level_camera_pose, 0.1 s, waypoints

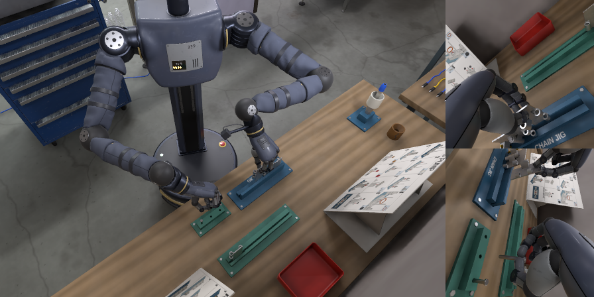R -23 951 406, 27 83 -48, 93 -9 37, 0, tips 18 37 106, 19 54 107, 7 44 68, -10 41 60, -21 40 55. L 146 917 549, 4 100 -4, -62 6 78, 0, tips 15 -40 124, 23 -53 125, 6 -52 125, -10 -42 56, -22 -42 51. Camera 1051, 1 82 57, 100 -1 0
R494738352527583452593491537000t500500500i500500500m500500500r500500500l500500500 L536729387504600496438506578000t500500500i500500500m500500500r500500500l500500500

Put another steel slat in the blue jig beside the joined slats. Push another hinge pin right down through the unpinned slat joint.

R494738352527583452592492538000t499501499i500499499r501499500 L536732387503600497442505582001t502480492i498508497m500510494
